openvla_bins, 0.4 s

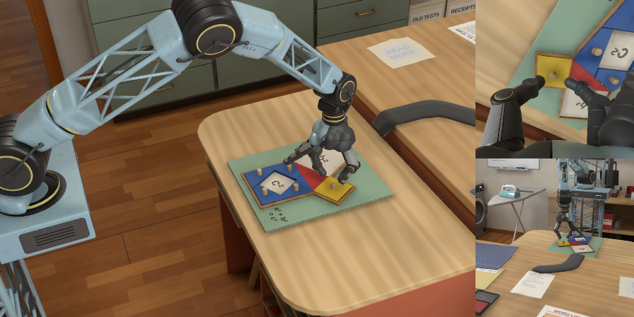R 259 40 1708, 7 79 60, -81 -31 50, 37, tips 0 -31 176, 30 125 157, 0 29 178, -30 124 157. Camera 1945, -7 -79 -60

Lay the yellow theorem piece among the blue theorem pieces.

130 129 129 128 128 128 63 128 128 128 128 128 128 128 128 128 128 128 128
